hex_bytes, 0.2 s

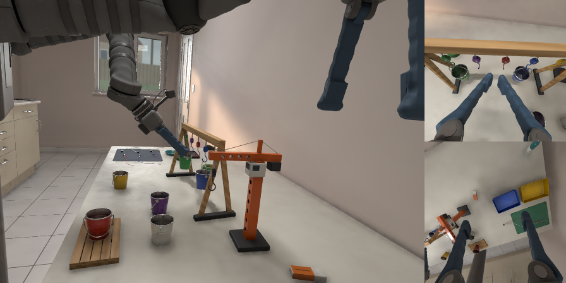R 171 -6 276, 0 100 0, 7 0 -100, 124. L -82 176 762, 67 70 24, 27 7 -96, 13. Camera 1114, 1 18 98, 100 -8 0

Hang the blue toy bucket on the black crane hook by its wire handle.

8008008008008008000008178777FC7A57FB9B2E52
